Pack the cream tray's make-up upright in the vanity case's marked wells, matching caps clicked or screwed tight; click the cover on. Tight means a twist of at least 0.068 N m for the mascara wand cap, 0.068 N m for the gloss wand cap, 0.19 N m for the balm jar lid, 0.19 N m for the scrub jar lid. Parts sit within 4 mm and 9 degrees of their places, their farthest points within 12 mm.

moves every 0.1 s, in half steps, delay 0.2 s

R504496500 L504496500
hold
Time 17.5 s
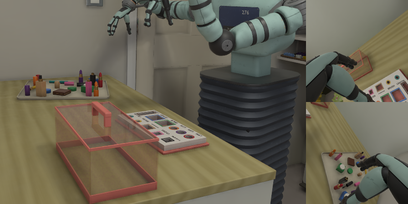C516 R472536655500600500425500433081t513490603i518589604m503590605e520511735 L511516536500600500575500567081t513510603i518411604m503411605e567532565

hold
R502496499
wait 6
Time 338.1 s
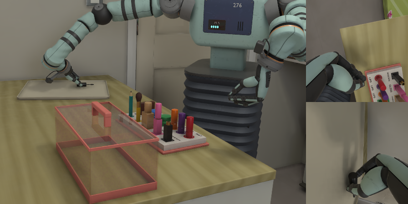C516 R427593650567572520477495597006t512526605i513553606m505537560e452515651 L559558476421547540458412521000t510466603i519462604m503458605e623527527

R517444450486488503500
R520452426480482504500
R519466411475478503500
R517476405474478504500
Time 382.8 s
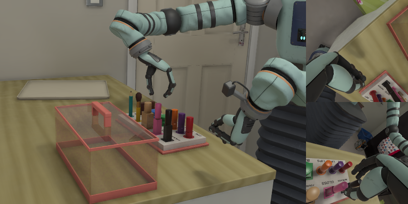C516 R512561495500600500595500468030t512518605i521560605m505560605e520516565 L543569445447525581484403519000t510467604i518462604m503458605e634545434

R503500501
R503518501 Li500498500
R504538499501498502500
R504544499
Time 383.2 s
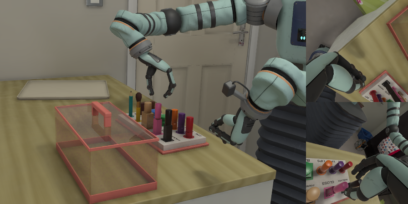C516 R512563496500600500595500468030t512518605i521560605m505560605e520517566 L543569444447525581484403519000t510467604i518462604m503458605e634545434

R503540501500500500500
R503522501
hold
hold
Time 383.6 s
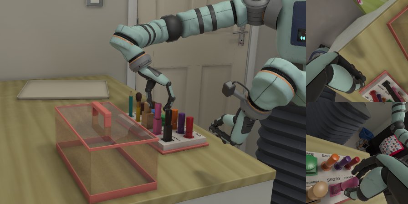C516 R512572495500600500595500468030t512518605i521560605m505560605e521522564 L542569444447525581484403519000t510467604i518462604m503458605e634545434

R504496500
hold
Rt500506500i499496500m500495500
R502496499500504500500
R502496499500506500500t500506500i500496500m500495500
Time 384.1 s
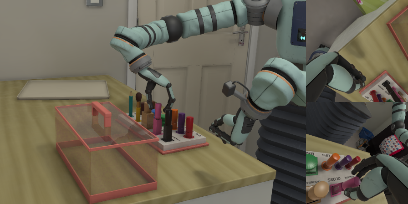C516 R512572495500600500595500468028t512519605i520559605m505559605e521522564 L543569444447525581484403519000t510467604i518462604m503458605e634545434

R503496501500506500500t500505500i500496500m500495500
R503498501500526500500t500505500i500496500m500495500
R503498501501562502500t500505500i500496500m500495500
R504496500501586502500i500496500m500494500
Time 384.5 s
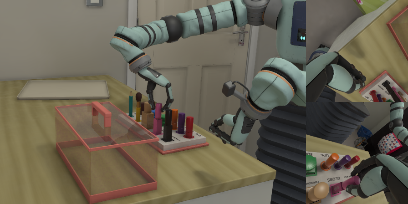C516 R512572495500600500591500458015t512526605i520554605m505553606e522523567 L543569444447525581484403519000t510467604i518462604m503458605e634545434

R503496501498594501500t501502499i500501500m500499499
R503498501498596501500t501508497i499498499m500497498
R502498499498596501500t502514495i499496498m500495497 Li500498500
R502496499498594501500t502516495i499493498m500492497
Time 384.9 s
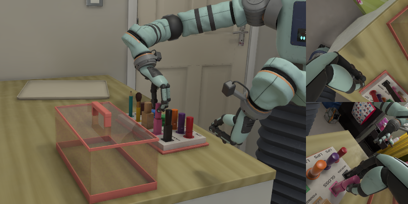C516 R512572496499600501543501410013t512527605i520553605m505552606e523521583 L543568445447525581484403519000t510467604i518462604m503458605e634545434

R504496499498594501500
R504496500498594501500
R504496500498596501500
R502496499498596501500m499492496
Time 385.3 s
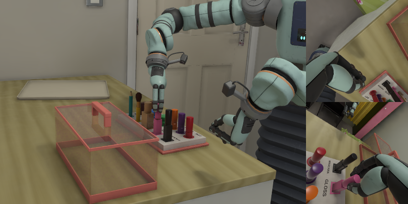C516 R512572496500600501473501404011t513529604i520553605m506551606e525517590 L543569444447525581484403519000t510467604i518462604m503458605e634545434

R502496499498596501500
R502496499500596500500 Li501498500
R502496499501596502500
R502496499501596502500
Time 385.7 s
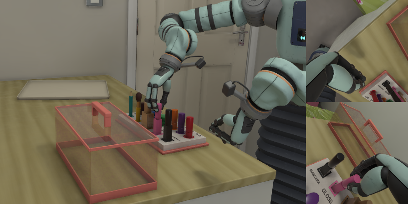C516 R512572496501600500416501446010t513529604i520553605m505551605e524523583 L543569445447525581484403519000t510467604i518462604m503458605e634545434

R502498499503596501500
R502496499503574501500
R504494499503534503500
R503496501
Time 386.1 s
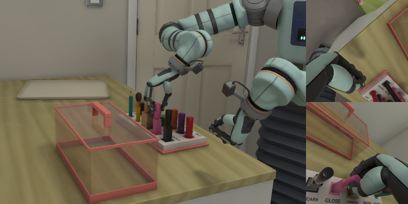C516 R511572495500600499400500509010t513529604i520553605m505551605e523528568 L543569444447525581484403519000t510467604i518462604m503458605e634545434

hold
R503498503500500500500
R503498501500502500500t501508498i499496499m500496499
R502496499500504500500t500501500i500499500m500499500
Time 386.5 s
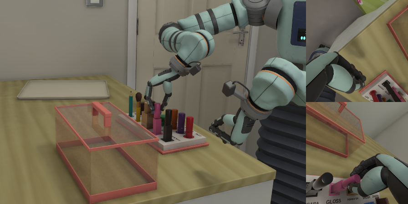C516 R512572496499600500401499513010t513529604i520553605m505551605e523528566 L543568445447525581484403519000t510467604i518462604m503458605e634545434

Rt500499500i500501500m500501500
R503496501500498500500t500499500i500502500m500501500 Li500498500
R503496501500494500500t500498500i500502500m500502500
R503496501500490500500t500498500i500503500m500503500
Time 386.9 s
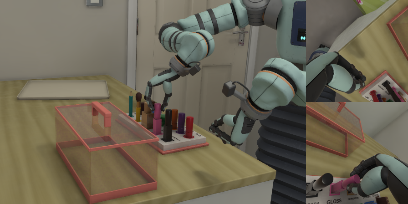C516 R511572495500600500401500514014t512527605i520554605m505552606e523528566 L543569444447525581484403519000t510467604i518462604m503458605e634545434

R504498500500472500500t500493500i500506500m500506500
R504498500500440500500i500504500
R503498501500416500500
R503496501500406500500
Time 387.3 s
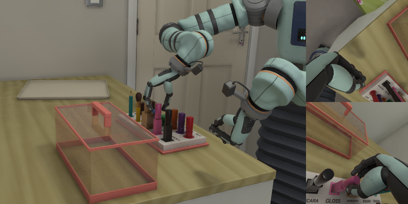C516 R512572495500600500401500489024t512522605i520559605m505558606e524529572 L543569444447525581484403519000t510467604i518462604m503458605e634545434

R503496501500404500500
R502496499499404498500m500501499
R502496499499404498500
R502496499497404499500
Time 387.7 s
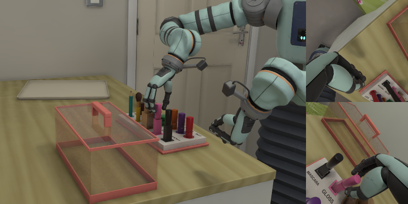C516 R512572496500600501433501426027t512520605i520559605m505559606e525522587 L543568445447525581484403519000t510467604i518462604m503458605e634545434

R502494499497404499500
R500494500499406498500
R502494499499406498500
R504496499499406498500
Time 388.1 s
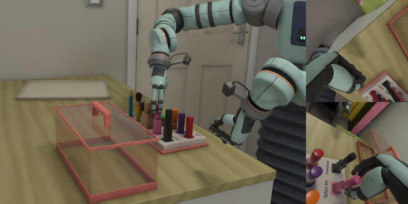C516 R512572496500600501499501400028t512520605i520559605m505560605e524517589 L543568445447525581484403519000t510467604i518462604m503458605e634545434

R502496499498404501500
R504496499500404500500
R506494500500406500500
R504496500500406500500
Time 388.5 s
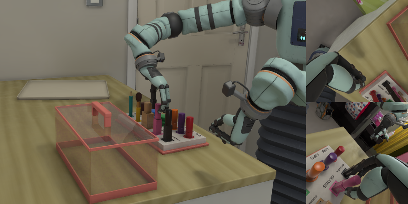C516 R512572495500600500565500424028t512520605i520559605m505560605e522521578 L542569445447525581484403519000t510467604i518462604m503458605e634545434

R503496501500422500500
R503496501503460501500
hold
R504496500
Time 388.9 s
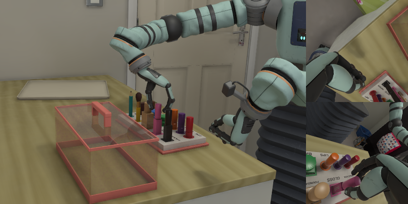C516 R512572495500600500595500468028t512520605i520559605m505560605e521522565 L542569444447525581484403519000t510467604i518462604m503458605e634545434

hold
hold
R502498499500502500500t500503500i500497500m500498500 Li500498500
R502496499500504500500t500506500i500495500m500496500
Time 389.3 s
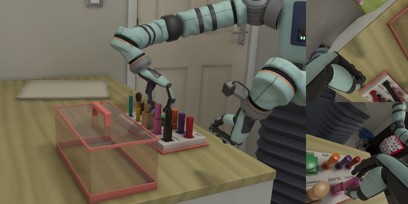C516 R512572495500600500595500468028t512520605i520559605m505560605e521521564 L543569445447525581484403519000t510467604i518462604m503458605e634545434

R503496501500506500500i500495500m500496500
R503496501500512500500t500505500i500494500m500496500
R504498500501544502500t500505500i500494500m500496500
R504498500501578502500t500505500i500494500m500496500
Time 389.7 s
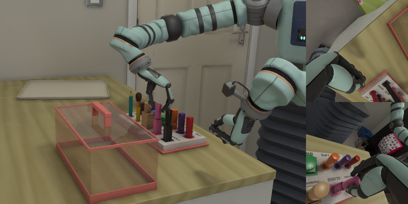C516 R512572495500600500593500463017t512525605i520554605m505556605e521521566 L543569444447525581484403519000t510467604i518462604m503458605e634545434

R503496501498592501500t501500500i500499500m500496501
R501496502498596501500m500495500
R501498502498596501500t502507498i499496499m500499499
R502498499498596501500t502514496i499493498m500498498
